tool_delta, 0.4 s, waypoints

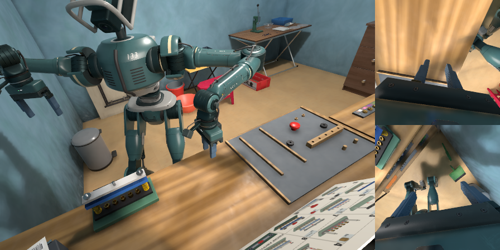R -581 313 579, 0 100 0, -100 0 8, 110. L 18 494 486, -1 100 0, -44 0 90, 40. Base. Camera 623, -8 60 80, 99 13 0

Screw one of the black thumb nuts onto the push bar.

R500500500500500500500 L353475523500499500500 B500500500
